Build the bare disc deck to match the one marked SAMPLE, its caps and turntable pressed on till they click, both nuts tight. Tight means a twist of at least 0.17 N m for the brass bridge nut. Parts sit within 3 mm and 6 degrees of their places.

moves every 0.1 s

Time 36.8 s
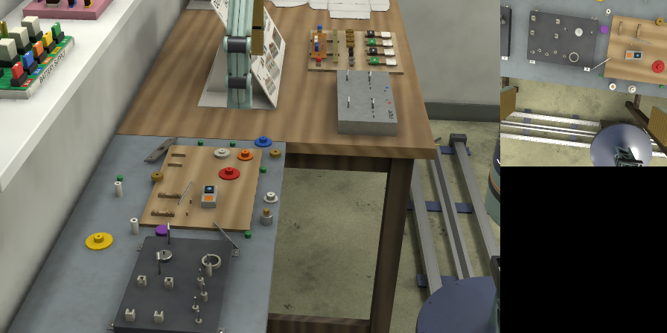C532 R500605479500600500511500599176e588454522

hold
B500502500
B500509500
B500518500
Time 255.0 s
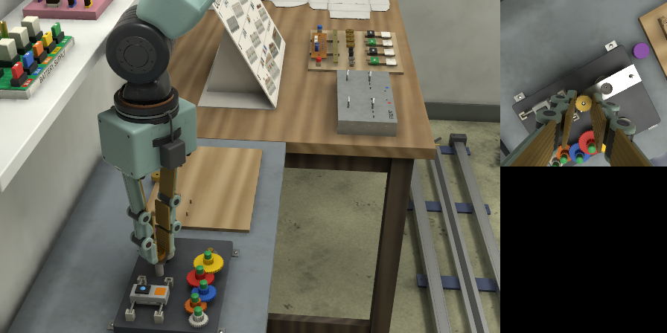C532 R464669464498600500574501567022e548500459

R500500500499541499500
R500500500499541500500
R500500500499541501500
R500499500499541501500
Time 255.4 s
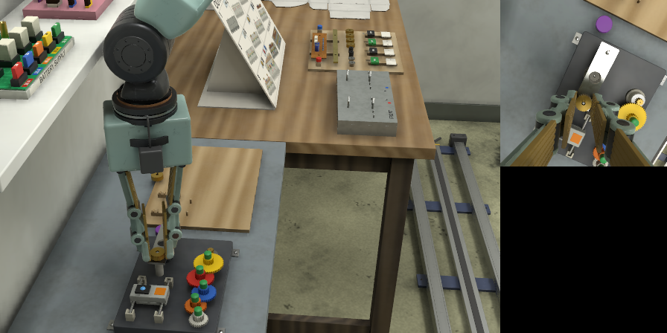C532 R464669464499600500598501519022e547500459

R500499500499541501500
R500499500499541500500
R500499500499541500500
R500499500499541500500
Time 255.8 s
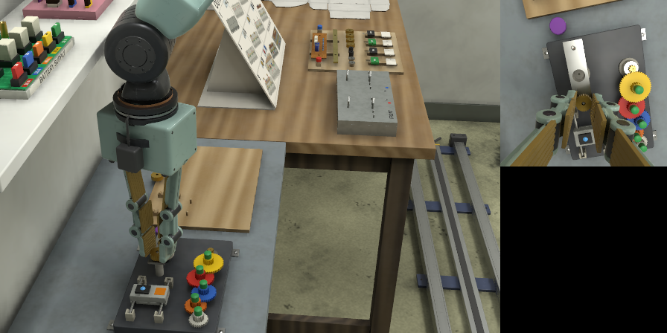C532 R464669464498600500587502451022e548500459

R500499500499541500500
R500499500499541500500
R500499500499538500500
R500499500499532500500
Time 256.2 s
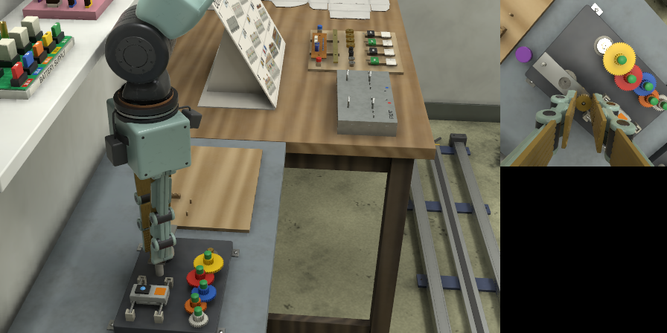C532 R464669464498600500550501413022e548500459

R500499500499522500500
R500499500500510500500
hold
R500499500500500500500
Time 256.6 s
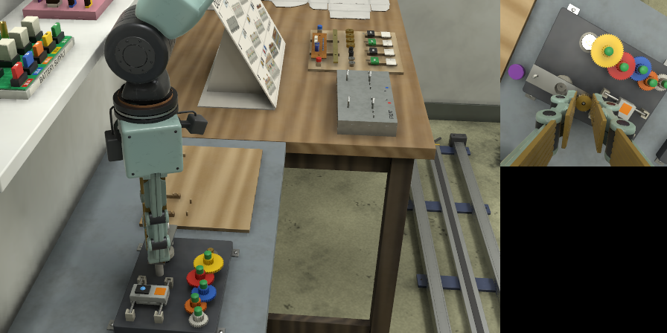C532 R464669464498600500525501403022e548500459

hold
R500499500500495500510
R500499500500485500500
R500499500500475500500
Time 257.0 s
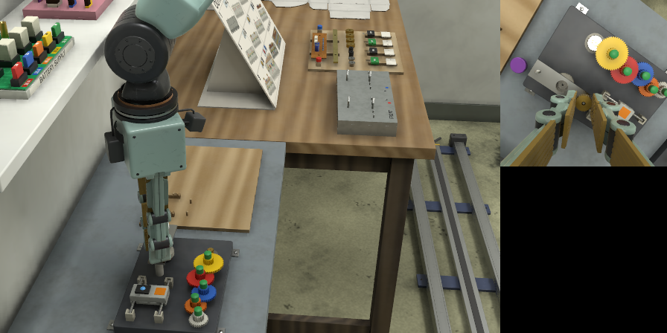C532 R464669464498600500539501408028e548500459

R500499500500466500500
R500500500501460500500
R500501500501459500500
R500501499501459500500
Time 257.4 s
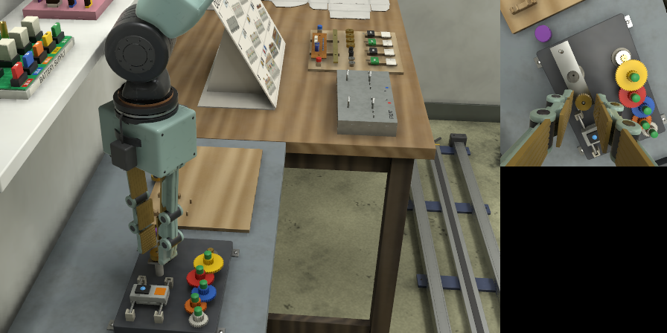C532 R464669464498600500584502445033e548500459

R500500500501459500500
R500500500501459500500
R500500500501459500500
R500500500500459499500
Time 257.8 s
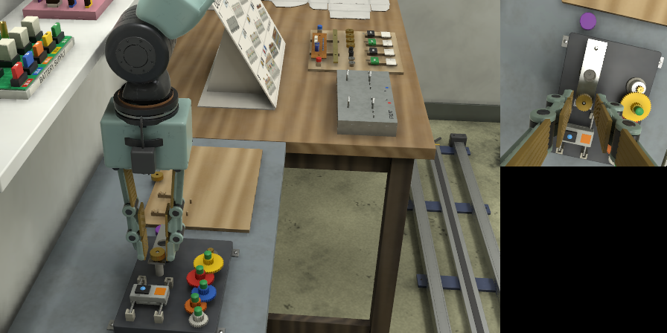C532 R464669464498600500600502505033e548500459

R500500500500459499500
R500500500501459500500
R500500500501459500500
R500499500501459500500
